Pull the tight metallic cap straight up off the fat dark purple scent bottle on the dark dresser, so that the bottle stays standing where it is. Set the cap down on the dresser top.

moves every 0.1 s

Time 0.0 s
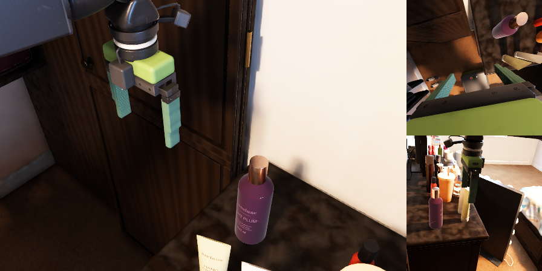C542 R474614381500600500576500435110e455547365

R500500500500500500460
R508500499500500500460
R520500497500500500460
R538500495500500500473
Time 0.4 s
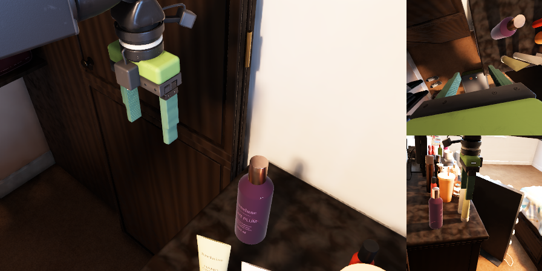C542 R477614380500600500576500435071e457547365

R554500493
R565500491
R571500490
R573500490
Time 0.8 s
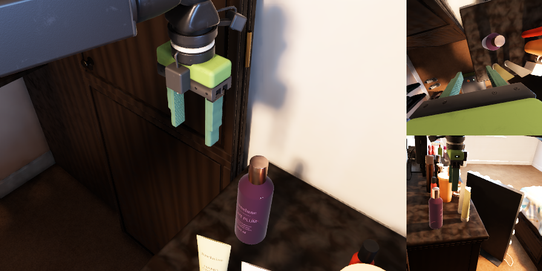C542 R498614378499600500576500435066e474547364

R574500490
R567500491
R557500492
R540500494
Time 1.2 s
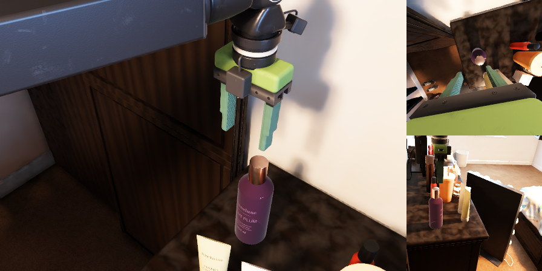C542 R518614375499600500576501435066e495547363

R523500496
hold
hold
R501500500
hold
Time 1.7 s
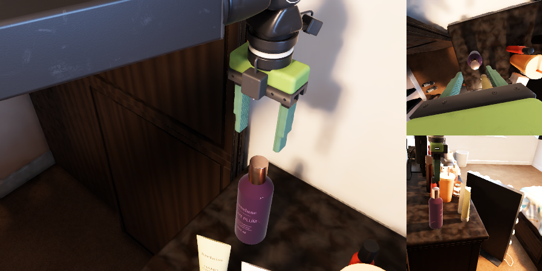C542 R522614374500600500576500435066e500547362

hold
R502500501
R504500501
R505500501
R504500501
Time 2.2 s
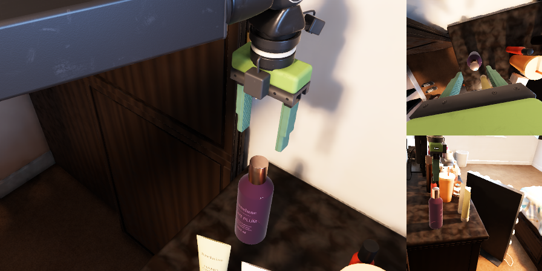C542 R523614375500600500576500435066e501547363

hold
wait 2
R500501500
R500505500e500505500
R500512500e500513500
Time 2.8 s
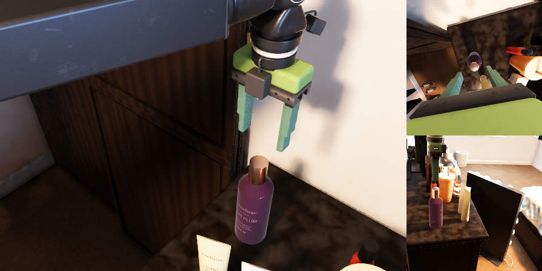C542 R524614375500600500576500435066e502547363

R500522500e500520500
R500531500e500526500
R500536500e500529500
R500536500e500530500
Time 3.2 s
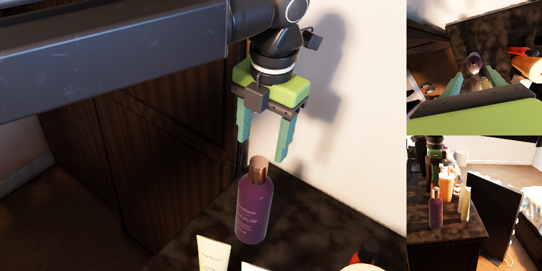C542 R524620375500600500576500435066e502554363

R500537500e500530500
R500537500e500530500
R500536500e500530500
R500532500e500530500
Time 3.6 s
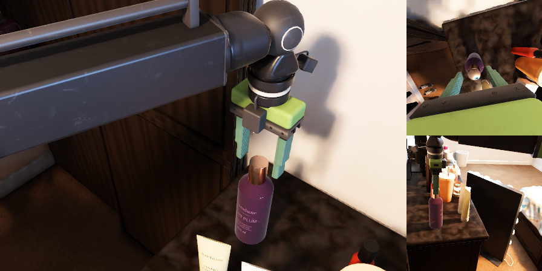C542 R524632375500600500576500435066e502564363

R500524500e500524500
hold
hold
hold
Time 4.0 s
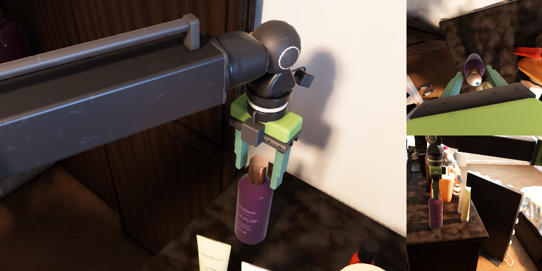C542 R524638375500600500576500435066e502570363

hold
R500500500500500500465
hold
hold
